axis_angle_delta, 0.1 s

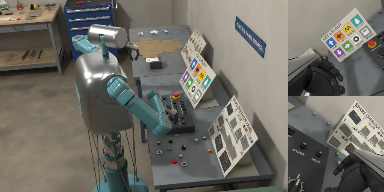R 372 -152 106, 0 0 -100, 83 -56 0, 21, tips 15 22 125, 15 72 125, 6 43 74. L 312 420 319, 0 0 -100, -100 -1 0, 8, tips 15 -35 125, 24 -58 125, 6 -59 126. Base. Camera -232 -1640 1304, 24 82 -53, 95 -31 -6

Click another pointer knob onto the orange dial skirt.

right position: 0.6 -5.1 -1.4; rotation: -0.02 0.00 -1.00 9.3; gripper: 2.1; thumb: 0.0 0.0 0.0; index: 0.0 0.0 0.0; middle: 0.0 0.0 -0.1
left position: 0.0 0.0 0.0; gripper: 0.9; thumb: 0.0 0.1 0.0; index: 0.0 -0.1 0.1; middle: 0.0 0.0 0.0
